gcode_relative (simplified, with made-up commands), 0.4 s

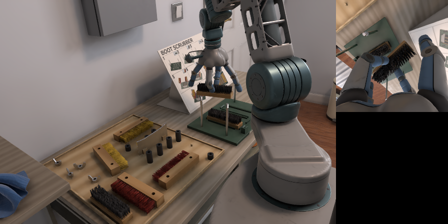R 463 -375 148, 1 -7 -100, 20 -98 7, 26, tips 0 -24 156, 97 0 156, 0 21 157, -97 0 156. Base. Camera -45 499 584, 58 -67 -47, -78 -62 -8

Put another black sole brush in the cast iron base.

G91 G1 X-51.0 Y-59.2 Z-20.9 A-0.6 B-0.5 C-11.8 S11.5
